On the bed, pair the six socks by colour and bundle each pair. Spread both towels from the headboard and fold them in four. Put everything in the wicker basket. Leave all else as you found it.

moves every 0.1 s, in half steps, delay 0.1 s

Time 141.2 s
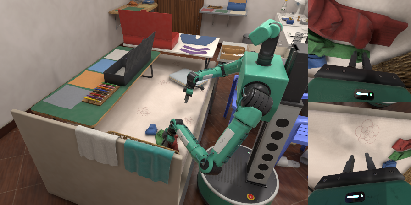C536 R563751608483599501490499400035e645711663 L516790521460591495512500401014e576738439

L500502504500500500497
hold
L500502502500500500497
hold
L500502500500500498497
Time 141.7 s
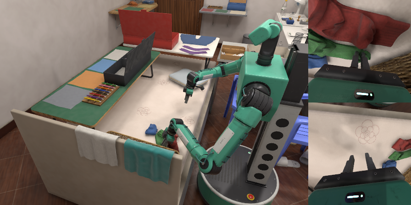C536 R563751608483599501490499400035e645711663 L515790522460591495512500401008e576738440

hold
L500504498
hold
L500504498500500500497
L500504498500500500504
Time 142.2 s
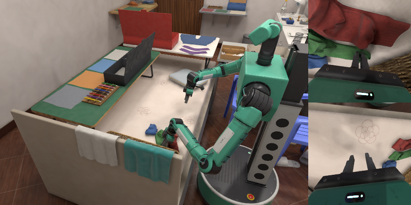C536 R563751608483599501490499400035e645711663 L516790522460592496512500401005e576738440

hold
hold
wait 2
L500494498498500498500
L498484500496500496500
L496472506496500494500
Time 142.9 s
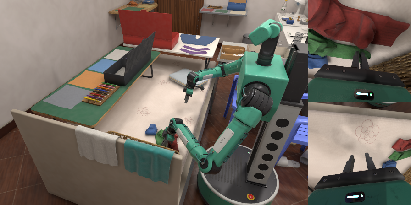C536 R563751608483599501490499400035e645711663 L516789522461592495512500401005e575738440

L497464512496502494500
L497462516494502494500
L497466518494500494500
L498470524492502495500
L498470528490502499500
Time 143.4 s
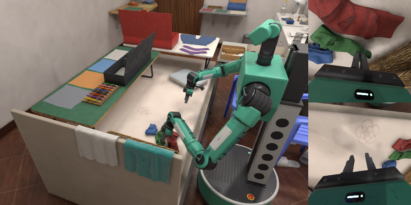C536 R563751608483599501490499400035e645711663 L515781526466594490511494401005e571737446

L500474534490504499500
L503478536490504499500
L505486538490504499500
L505492538492502501500
L505498538492502501500
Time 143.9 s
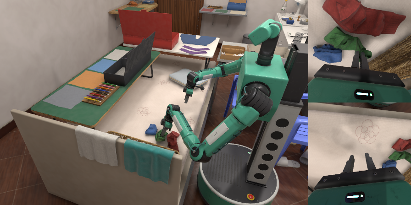C536 R563751608483599501490499400035e645711663 L515776535467593483508485402005e566735457

L505502540490502501500e486492549
L507508540490502501500e488490551
L507512538490504501500
L507514536490504501500
L506516534490504501500
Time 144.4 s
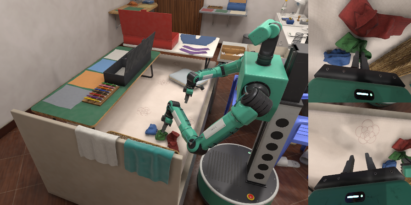C536 R563751608483599501490499400035e645711663 L516778546466591475506476403005e564733470

L506518532490504501500
L508522527490504501500
L506520522
L503514516496502500500
L503508508
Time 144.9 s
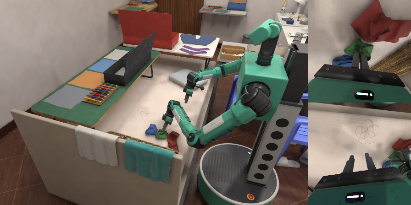C536 R563751609483599501490499400035e645711663 L517783553465588469503468405005e564732481

hold
hold
hold
L500498498
L500498498500500500530
L500496504
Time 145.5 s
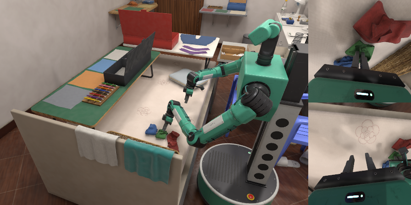C536 R563751608483599501490499400035e645711663 L517784554465588469503468405007e565732483

L501494514
L501492520
L499492518
L501490516
L501488516
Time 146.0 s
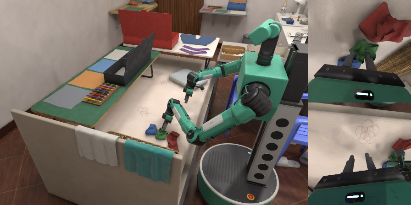C536 R563751608483599501490499400035e645711663 L517783558465588469503467405035e565731486

L501490510
hold
hold
hold
hold
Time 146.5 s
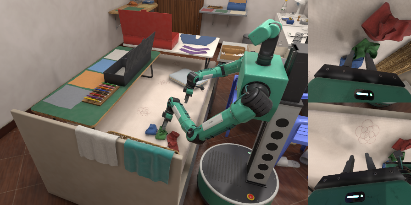C536 R563751608483599501490499400035e645711663 L517782560465588469503468405035e564730488

hold
L500478504500500500503
L501456508
L501442508
L504446502504500500500
L511462485508498501500e492502475
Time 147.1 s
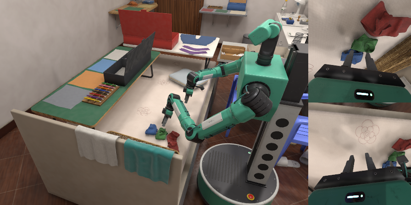C536 R563751608483599501490499400035e645711663 L517773561465588469503468405038e563729489

L519482464512496501500e500514450
L530496442514494499500e511528427
L539496427516494499500
L546498412514494499500
L549498406514494499500
